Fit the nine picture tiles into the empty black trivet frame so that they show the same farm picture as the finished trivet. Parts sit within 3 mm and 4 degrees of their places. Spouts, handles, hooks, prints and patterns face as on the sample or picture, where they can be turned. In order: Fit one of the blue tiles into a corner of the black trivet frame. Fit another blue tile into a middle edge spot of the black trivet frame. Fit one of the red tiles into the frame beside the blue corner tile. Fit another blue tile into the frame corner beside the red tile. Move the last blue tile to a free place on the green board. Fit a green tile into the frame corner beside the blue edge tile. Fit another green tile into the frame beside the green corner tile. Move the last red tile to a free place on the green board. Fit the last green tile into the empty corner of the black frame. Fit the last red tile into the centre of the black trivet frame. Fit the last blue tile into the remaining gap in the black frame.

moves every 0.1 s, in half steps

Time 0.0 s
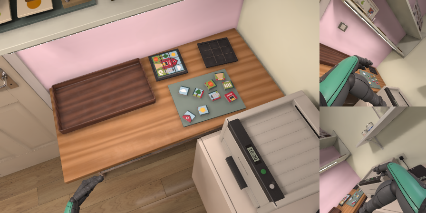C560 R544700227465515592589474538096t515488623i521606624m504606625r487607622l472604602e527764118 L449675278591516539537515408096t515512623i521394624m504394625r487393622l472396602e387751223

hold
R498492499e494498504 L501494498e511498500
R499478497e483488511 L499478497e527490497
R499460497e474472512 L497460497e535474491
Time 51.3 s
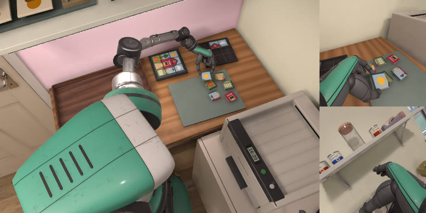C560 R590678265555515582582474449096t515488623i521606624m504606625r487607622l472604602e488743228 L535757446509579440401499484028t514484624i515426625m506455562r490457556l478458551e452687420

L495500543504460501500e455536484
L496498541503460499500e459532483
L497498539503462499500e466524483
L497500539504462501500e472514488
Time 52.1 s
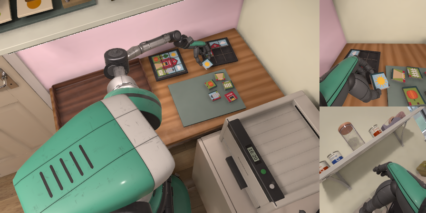C560 R590678265555515582582474449096t515488623i521606624m504606625r487607622l472604602e489743228 L535757463536582457423500436028t514484624i515426625m506455562r490457556l478458551e439696415

L497498537501462503500e486508491
L499498538501462503500e490506492
L499500538501462503500e495504496
L501498539503462503500e499504497
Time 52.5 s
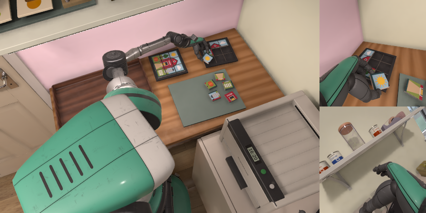C560 R590678265555515582582474449096t515488623i521606624m504606625r487607622l472604602e488743228 L535757473546584471447499415028t514484624i515426625m506455562r490457556l478458551e437697414

L499498538503460503500e502500501
L501498539501460503500
L499500538501462503500
L499500540501462504500
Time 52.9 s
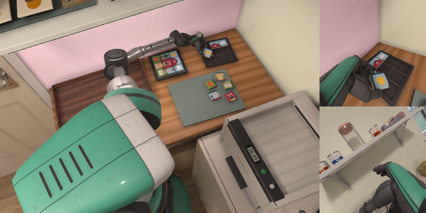C560 R590678265555515582582474449096t515488623i521606624m504606625r487607622l472604602e488743228 L536757481550586486472500404028t514484624i515426625m506455562r490457556l478458551e439696415

L500500540501460504500t502486498
L503502539501460503500
L501506539501460503500
L501508539501462504500
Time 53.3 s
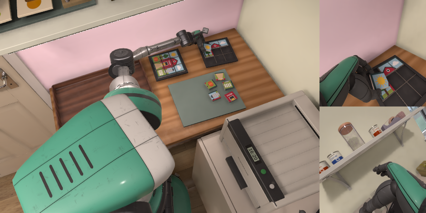C560 R590678265555515582582474449096t515488623i521606624m504606625r487607622l472604602e488743228 L536758490550587500501500400028t515484625i515427625m506455562r490457556l478458551e444697416

L502506537499464504500
L499508532499468502500
L498506523501476503500
L499504515501486503500e521490507
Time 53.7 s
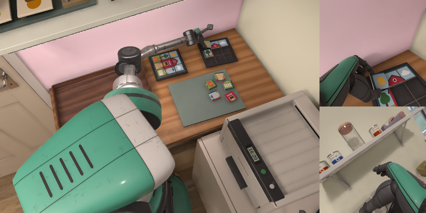C560 R590678265555515582582474449096t515488623i521606624m504606625r487607622l472604602e488743228 L536760497547588510521500402028t515484625i515427625m506455562r490457556l478458551e452697418

hold
hold
hold
L500500500
hold
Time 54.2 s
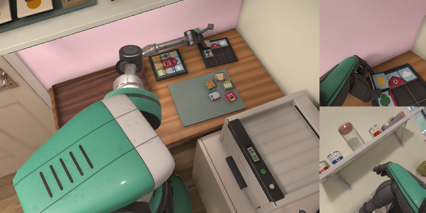C560 R590678265555515582582474449096t515488623i521606624m504606625r487607622l472604602e489743228 L536760497546588511522500403028t515484625i515427625m506455562r490457556l478458551e453696418

L500502500499500497500
L497508501499500496500
L497512501
L498514499501502498500
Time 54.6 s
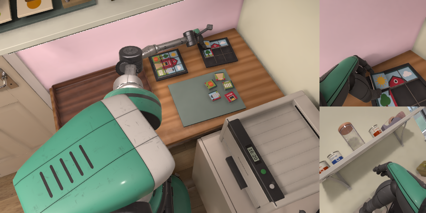C560 R590678265555515582582474449096t515488623i521606624m504606625r487607622l472604602e489743228 L536762497548587511522500403028t515484625i515427625m506455562r490457556l478458551e453697418

L500516500
L500514500
L500510500
L500506500
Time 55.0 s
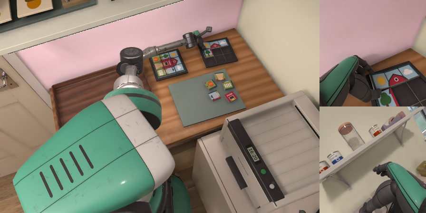C560 R590678265555515582582474449096t515488623i521606624m504606625r487607622l472604602e489743228 L536765497548587510521500402028t515484625i515427625m506455562r490457556l478458551e454698418

L500502500
hold
hold
Lt501492499i501507499
Lt500499500i500501500
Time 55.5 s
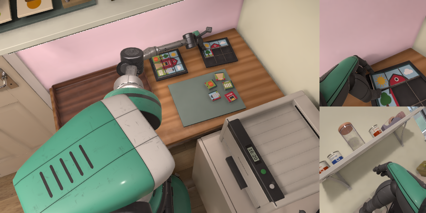C560 R590678265555515582582474449096t515488623i521606624m504606625r487607622l472604602e489743228 L536765497548587510521500402028t515484625i515426625m506455562r490457556l478458551e454698418

Lt500501500i500499500
Lt500502500i500499500
Lt500502500i500498500
Lt500503500i500498500
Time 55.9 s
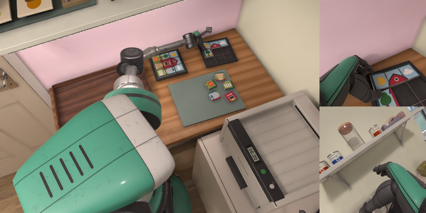C560 R590678265555515582582474449096t515488623i521606624m504606625r487607622l472604602e489743228 L536765497548587510521500402032t515487625i515424625m506455562r490457556l478458551e454698418

Lt500504500i500495500m500501504r500502502l500501501
Lt500501500i500495500m500501506r500502506l501502505
Lr500500505l500502504
Lm500500506r500500503l501502504
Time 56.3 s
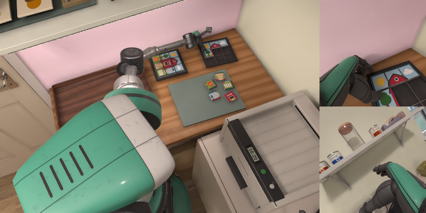C560 R590678265555515582582474449096t515488623i521606624m504606625r487607622l472604602e489743228 L536765497548587510521500402036t515489625i515419625m506456567r490459560l478460554e454698418

L500498500t500503500i500496500m500500506r500500502l500501504
L500492500r500500502l501501504
L501486498m500500503r500500502l500500503
L501480498r500500502
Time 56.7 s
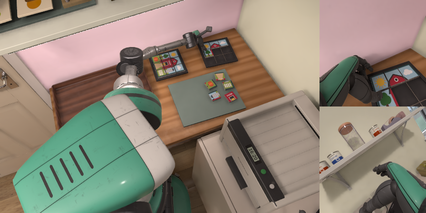C560 R590678265555515582582474449096t515488623i521606624m504606625r487607622l472604602e489743228 L536764497548587510521500402040t515491625i515416625m506456573r490459563l479461558e453698418

L500478494500502500500r500500502
L501478485500508500500r500500502
L502484471501516498500
L506490453499524497500r500501501e461502490
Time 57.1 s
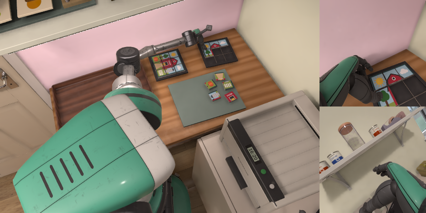C560 R590678265555515582582474449096t515488623i521606624m504606625r487607622l472604602e489743228 L536759494549587508516500401041t515492625i515415625m506456574r490459565l478461559e449698417

L506496441499532496500e455502488
L506498434501536496500
L505500432501536496500
L507500432499538496500
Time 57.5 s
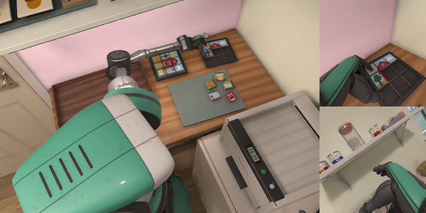C560 R590678265555515582582474449096t515488623i521606624m504606625r487607622l472604602e488743228 L537759480552585496491500400041t515492625i515415625m506456574r490460566l478461559e440698414

L507502432498538495500e467506486
L508500431499538496500e471518481
L508500431499538496500e475520480
L510500431497538497500e480512484
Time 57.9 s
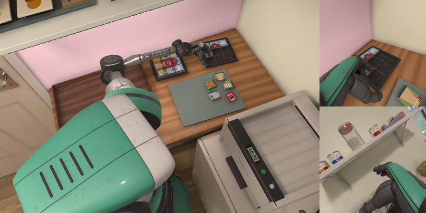C560 R590678265555515582582474449096t515488623i521606624m504606625r487607622l472604602e489743228 L539759465551584481464500407041t515492625i515415625m506456574r490460566l478461559e433701411

L510502431497538497500e486512486
L510500431499538497500
L510500431499538497500
L508502431497538497500
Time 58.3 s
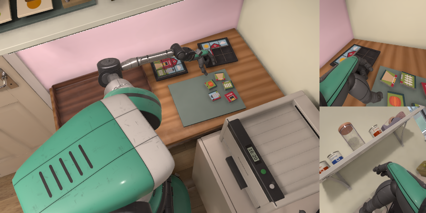C560 R590678265555515582582474449096t515488623i521606624m504606625r487607622l472604602e488743228 L540759452546583468443500418041t515492625i515415625m506456574r490460566l478461559e431702409

L508502431497538497500
L510504431497538497500
L510506431497538497500
L510508431496538499500
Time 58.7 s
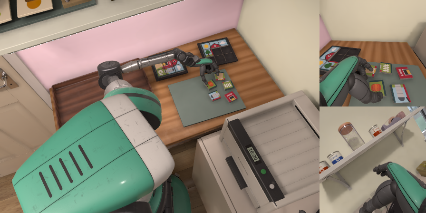C560 R590678265555515582582474449096t515488623i521606624m504606625r487607622l472604602e488743228 L542759436538581454423500436041t515492625i515415625m506456574r490460566l478461559e431705407

L510508436496534499500e512510502
L509508446498530499500
L506506460498522499500
L504504476498512499500
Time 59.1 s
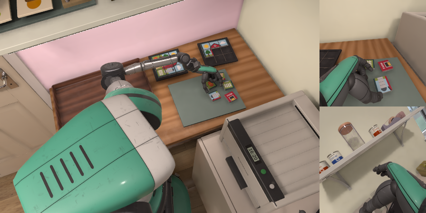C560 R590678265555515582582474449096t515488623i521606624m504606625r487607622l472604602e489743228 L543761423526579445410500456041t515492625i515415625m506456574r490460566l478461559e433707408

L501504490498506499500
L499502497
hold
hold
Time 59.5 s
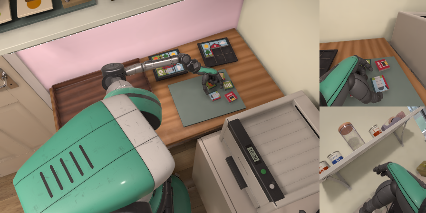C560 R590678265555515582582474449096t515488623i521606624m504606625r487607622l472604602e489743228 L543762421524579443408500460041t515492625i515415625m506456574r490460566l478461559e434708407

L502502494
L504506489
L505512485499500502500
L505518487
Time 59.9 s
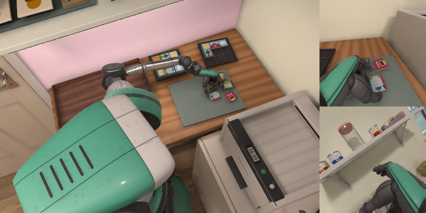C560 R590678265555515582582474449096t515488623i521606624m504606625r487607622l472604602e489743228 L544764419524579443408499460041t515492625i515415625m506456574r490460566l478461559e434708407

L503520491
L501518496t500498500i500503500
L501514498t500496500i500505500
L500508500i500505500
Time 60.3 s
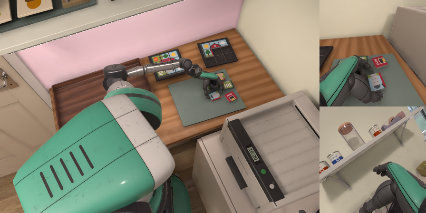C560 R590678265555515582582474449096t515488623i521606624m504606625r487607622l472604602e489743228 L545767418524579443408499460038t515490625i515418625m506456574r490460566l478461559e435710407

Lt500496500i500505500
Lt500497500i500505500
Lt500497500i500505500
Lt500496500i500505500
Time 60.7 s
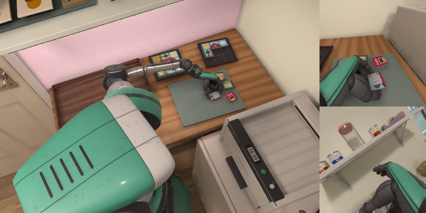C560 R590678265555515582582474449096t515488623i521606624m504606625r487607622l472604602e489743228 L545767418524579443408499460030t515486625i515425625m506456574r490460566l478461559e435710407

Lt500496500i500505500
Lt500499500i500501500
Lt501495499i501506499m500500499r500500499
Lt501489498i501511498m500500497r500500497l501500497
Lt501487498i501513497
L500496500i501512498m500500497r500500497
L500488500t501486498i502514497m500500497r500500497l501499498
